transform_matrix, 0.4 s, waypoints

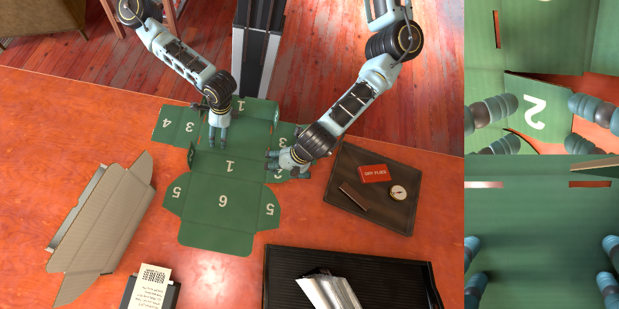R 443 -32 15, 0 0 -100, -100 -5 0, 104, tips 19 -60 131, 19 60 132, -19 60 132, -19 -59 131. L 546 185 29, 1 -15 -99, -5 99 -15, 34, tips 19 26 111, 19 -24 109, -19 -24 109, -19 26 110. Base. Camera 826 76 744, -38 -7 -92, -22 98 2
right matrix: 0.045 -0.999 -0.002 0.443 -0.999 -0.045 0.001 -0.032 -0.001 0.002 -1.000 0.015; gripper: 0.104; thumb: 0.019 -0.060 0.131; index: 0.019 0.060 0.132; middle: -0.019 0.060 0.132; ring: -0.019 -0.059 0.131
left matrix: -0.999 -0.047 0.012 0.546 -0.049 0.988 -0.148 0.185 -0.005 -0.149 -0.989 0.029; gripper: 0.034; thumb: 0.019 0.026 0.111; index: 0.019 -0.024 0.109; middle: -0.019 -0.024 0.109; ring: -0.019 0.026 0.110
base: 0.000 0.000 0.000

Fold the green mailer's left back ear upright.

right matrix: 0.044 -0.999 -0.003 0.442 -0.999 -0.044 -0.002 -0.033 0.002 0.003 -1.000 0.002; gripper: 0.102; index: 0.019 0.059 0.132; ring: -0.019 -0.059 0.132
left matrix: -0.999 -0.044 0.019 0.549 -0.048 0.941 -0.334 0.127 -0.003 -0.334 -0.942 0.064; gripper: 0.031; thumb: 0.019 0.022 0.108; ring: -0.019 0.022 0.108
